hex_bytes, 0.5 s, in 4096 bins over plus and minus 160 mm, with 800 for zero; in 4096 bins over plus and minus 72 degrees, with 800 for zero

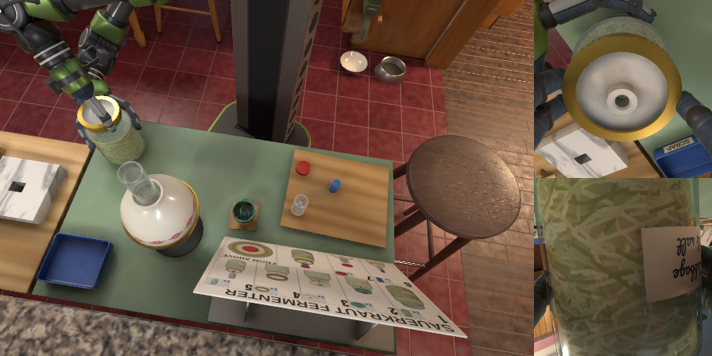R -350 693 429, 50 34 -80, 85 0 53, 100, tips 0 -58 145, 12 59 147, -12 59 147. L -349 600 425, 0 100 1, 71 1 -70, 82, tips 0 49 145, 12 -50 147, -12 -49 147. Base. Camera 1534, 5 91 41, 100 -6 0

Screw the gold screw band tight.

8008008008008008005298008008008008008008008008008017FA80E8037FDDDE7908007F27FA80081D7F98008137F9800800800
